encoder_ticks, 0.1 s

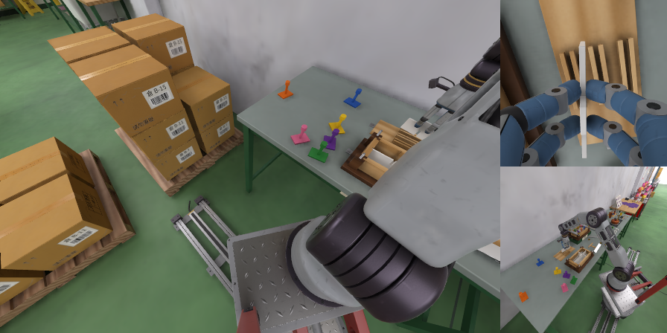R joints 60 38 89 0 53 7, 603 -534 102, 0 0 -100, 39 -92 0, 0, tips 19 -8 146, 18 8 146, -18 8 146, -18 -8 146. Torso joints 381. Base. Camera 292 175 519, 54 -12 -83, -21 -98 0
2729,2484,3058,2048,2651,2128,0,19,-8,146,18,8,146,-18,8,146,-18,-8,146,381,0,0,2048

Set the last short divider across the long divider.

2730,2405,3152,2054,2639,2333,0,19,1,142,18,-5,139,-18,-8,138,-18,7,138,381,0,0,2048
